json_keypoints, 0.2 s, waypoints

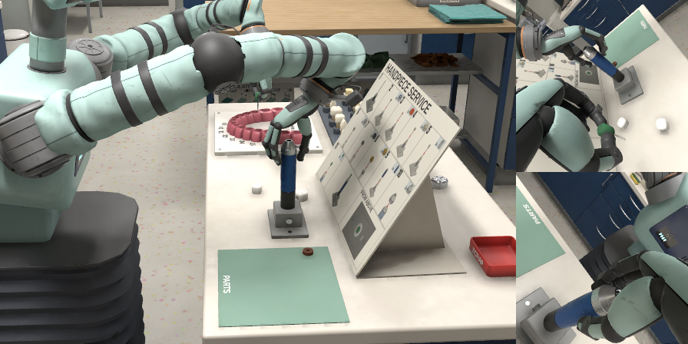R 498 -81 141, 0 0 -100, -98 -20 0, 30, tips 13 19 104, 20 61 105, 5 61 105. L 456 130 184, 0 0 -100, -34 94 0, 4, tips 15 -27 90, 16 -48 92, 5 -38 54. Base. Camera 367 -1280 642, 5 91 -40, 100 -6 0
{"right": {"points": [497.6, -81.1, 260.8, 522.0, -76.0, 140.8, 473.0, -85.9, 140.8], "thumb": [12.8, 18.5, 104.5], "index": [20.1, 61.3, 105.4], "middle": [5.3, 60.9, 105.4]}, "left": {"points": [455.4, 130.4, 304.2, 451.7, 141.2, 184.2, 459.7, 119.0, 184.3], "thumb": [14.9, -26.8, 90.1], "index": [15.7, -48.0, 91.5], "middle": [5.4, -37.8, 54.1]}, "base": [0.0, 0.0, 0.000]}

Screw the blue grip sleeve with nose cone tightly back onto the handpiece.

{"right": {"points": [497.3, -79.6, 261.7, 517.6, -62.4, 141.6, 476.4, -96.9, 141.7], "thumb": [12.9, 16.5, 104.4], "index": [20.1, 62.3, 105.4], "middle": [5.2, 62.7, 105.5]}, "left": {"points": [455.0, 130.3, 304.4, 452.0, 139.3, 184.4, 458.8, 120.5, 184.5], "thumb": [15.3, -29.9, 89.1], "index": [16.0, -43.7, 89.2], "middle": [5.4, -37.3, 54.4]}, "base": [0.0, 0.1, 0.001]}
